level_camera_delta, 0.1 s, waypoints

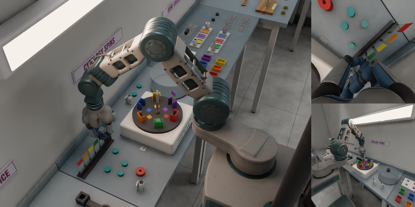R -215 977 841, 0 100 0, -89 0 45, 0, tips 0 -8 157, -23 0 97, 0 8 157, 15 0 128. Base. Camera 1055, -1 69 72, 100 1 0

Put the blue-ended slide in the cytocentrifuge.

R501472500500499499501t500504498i499500501m500491495r503500497 B500500500
